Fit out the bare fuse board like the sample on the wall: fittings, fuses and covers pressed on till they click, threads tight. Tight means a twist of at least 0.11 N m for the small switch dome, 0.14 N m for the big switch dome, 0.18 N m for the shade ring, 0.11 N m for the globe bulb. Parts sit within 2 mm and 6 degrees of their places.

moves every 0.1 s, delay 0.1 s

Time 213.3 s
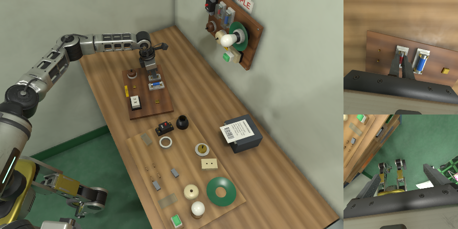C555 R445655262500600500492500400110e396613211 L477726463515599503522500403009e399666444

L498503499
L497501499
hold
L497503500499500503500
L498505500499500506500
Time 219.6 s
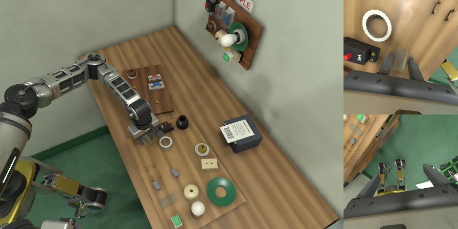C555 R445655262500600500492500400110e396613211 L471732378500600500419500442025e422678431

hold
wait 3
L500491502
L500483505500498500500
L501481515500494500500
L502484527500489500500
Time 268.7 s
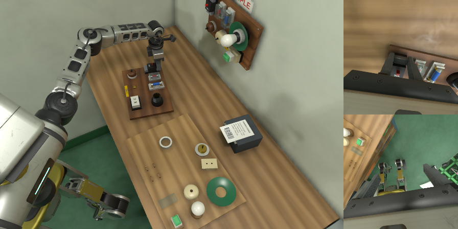C555 R462655247500600500478500402110e407613203 L480726479500600500523500403033e422655440

L500510500
L500512500
L500512500
L500512499
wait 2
L500508499
L500503500
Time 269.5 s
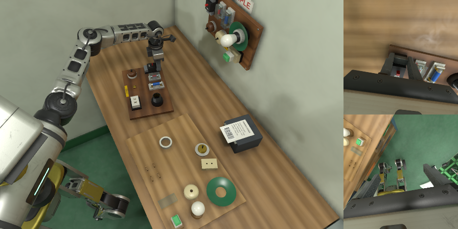C555 R462655247500600500478500402110e407613203 L480726479500600501523500403033e422655440

L500501499
L500499500
L500498500
hold
hold
L500498499500500500510
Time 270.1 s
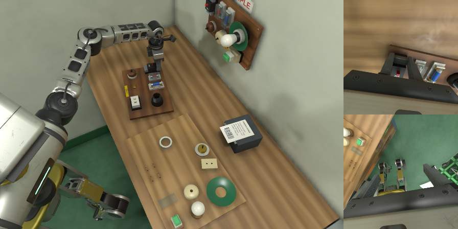C555 R462655248500600500478500402110e407613203 L480726479500600500523500403033e422655440

L500498499500500500507
L500499500
hold
L500496500
L500488499
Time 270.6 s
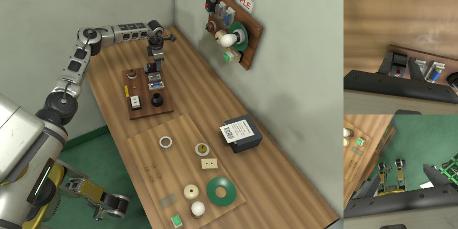C555 R462655248500600500478500402110e407613203 L480725479500600500523500403040e422654440

L503482494
L507481483
L513486470500499500500
L518493459
L520498453
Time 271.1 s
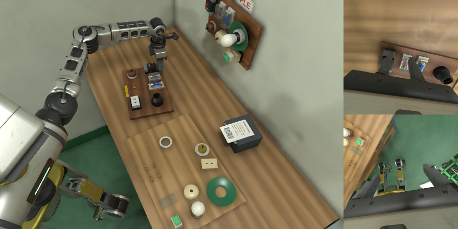C555 R462655247500600500478500402110e407613203 L486717466500600500523500403040e419652440

L521500451499499500500
L522501450499499500507
L522501450
L522500451
L522500451500499500500
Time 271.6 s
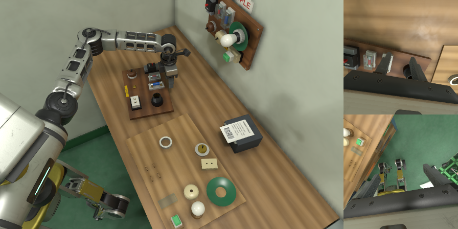C555 R462655247500600500478500402110e407613203 L497717439500600500524500403047e426656439

L521500451
L521500451499499500500
L522500451
L522500451500499500500e532514488
L521500451
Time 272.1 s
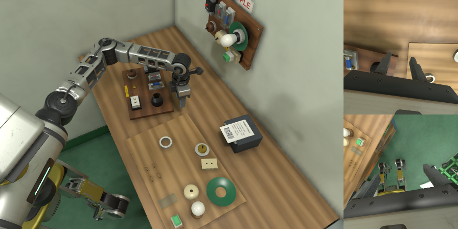C555 R462655248500600500478500402110e407613203 L509717412500600500526500404047e441664434

L521500451
L522501451500499500500
L522500451
L521499451
L521500452499499500500
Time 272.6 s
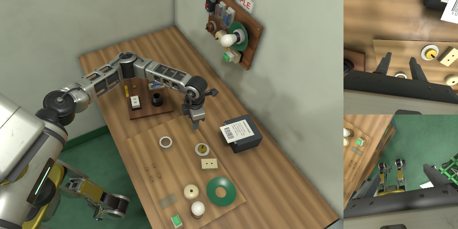C555 R462655248500600500478500402110e407613203 L521717384500600500528501404047e460671421

L519501457
L516501464
L511504474
L506510486
L503510495
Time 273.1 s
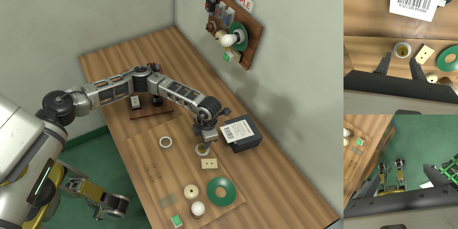C555 R462655247500600500478500402110e407613203 L528719367500600500529500404047e470674409

L501505498
hold
hold
hold
L499504501
L498508500
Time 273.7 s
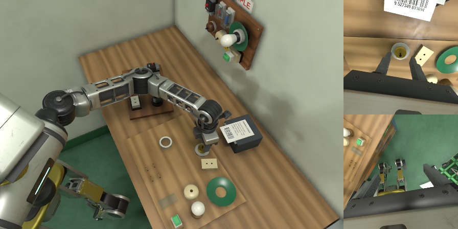C555 R462655247500600500478500402110e407613203 L529720367500600500528500404047e470675409

L499508500
L500506500
L500510500
L500516500
L500517500
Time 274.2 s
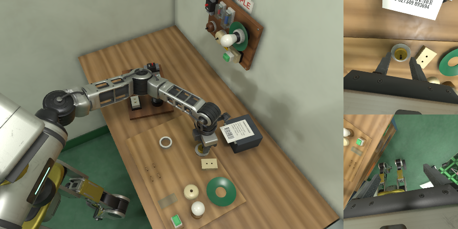C555 R462655247500600500478500402110e407613203 L528726367500600500528500404047e470677409

L500513500
L500508500
L500505500
hold
L500501500500500500496
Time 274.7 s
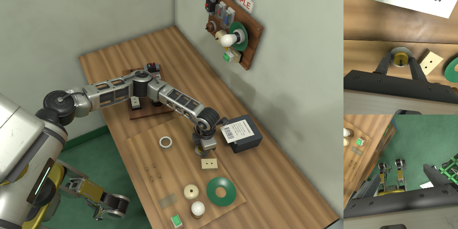C555 R462655247500600500478500402110e407613203 L528731367500600500528500404047e469678408

hold
L500501500500500500496
hold
L500501500500500500496
hold
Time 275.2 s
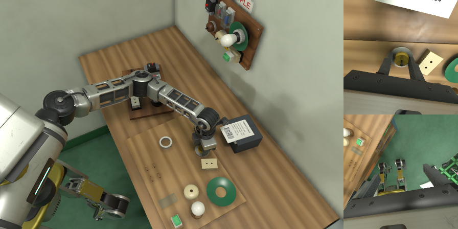C555 R462655247500600500478500402110e407613203 L528731367500600500528500404035e470678408

L500501500500500500496
hold
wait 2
L499493501
L498484502
L494474507
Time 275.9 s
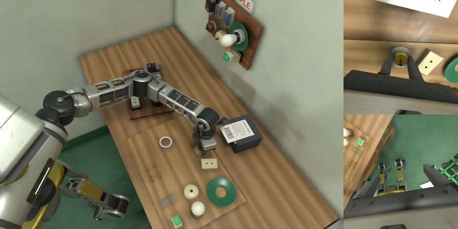C555 R462655248500600500478500402110e407613203 L528729367500600500528500404035e469677409

L488471513
L479474523
L471480532
L466488537500501501500
L464493538
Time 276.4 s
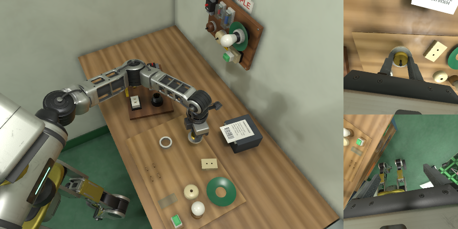C555 R462655248500600500478500402110e407613203 L517716379501600500528500404035e458671423

L464496539500501501500
L465497539
L464497539500501500500
L464497539
L465497539500501500500
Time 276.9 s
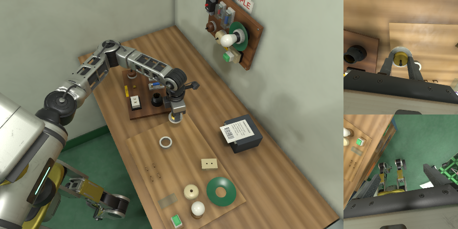C555 R462655248500600500478500402110e407613203 L497714400501600500526500404035e432660438

L465497538
L464497538500501501500e454477504
L464497539
L465497539500501500500
L465497539
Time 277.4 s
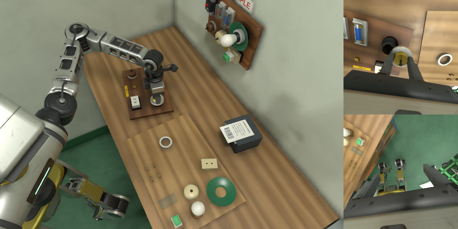C555 R462655248500600500478500402110e407613203 L478713422500600500525500403035e406646439

L465497538500501500500
L465498539e464491491
L465503538e469496491
L468510535500501501500
L476518526
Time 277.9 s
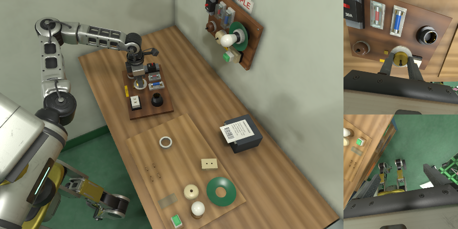C555 R462655248500600500478500402110e407613203 L458713443500600499523499403035e388641435

L485523516501500500500
L493522508
L497516503
L499508501
L500502500
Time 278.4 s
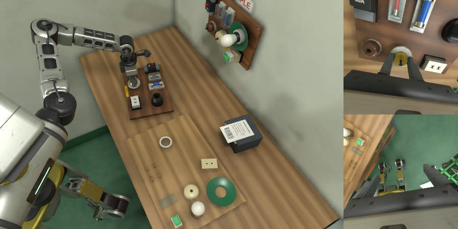C555 R462655248500600500478500402110e407613203 L453723450500600500523500403035e387642434

hold
hold
L501504499
L501507498
L501507499
L500505500
